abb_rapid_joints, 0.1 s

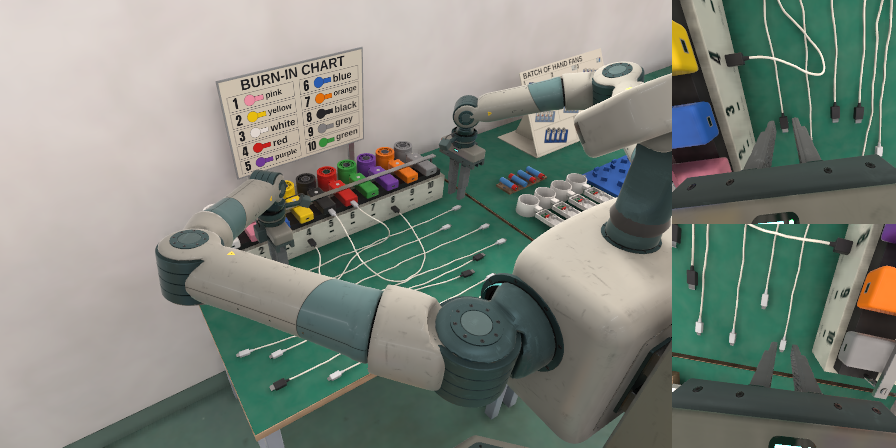R joints 102 41 -115 89 -80 73 -49, 667 -293 866, 0 0 -100, 100 6 0, 26. L joints 93 42 -104 89 -88 78 -43, 664 288 844, 0 0 -100, -100 -1 0, 31. Torso joints 649. Base. Camera -161 535 1657, 70 -35 -62, -49 -87 -5
T_ROB_R: MoveAbsJ [101.9,40.8,-115.4,88.9,-80.4,72.7,-49.0], vmax, fine, tool0;
T_ROB_R: g_MoveTo 26.0;
T_ROB_L: MoveAbsJ [93.0,42.2,-104.0,89.4,-87.9,78.1,-43.0], vmax, fine, tool0;
T_ROB_L: g_MoveTo 31.0;
Set_torso [649.5];
Set_base [0.0,0.0,0.0];

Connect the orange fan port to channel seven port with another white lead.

T_ROB_R: MoveAbsJ [99.5,40.9,-116.1,88.4,-82.1,70.1,-49.1], vmax, fine, tool0;
T_ROB_L: MoveAbsJ [92.3,42.4,-104.3,89.3,-88.5,77.1,-43.2], vmax, fine, tool0;
Set_base [-0.2,0.0,0.0];
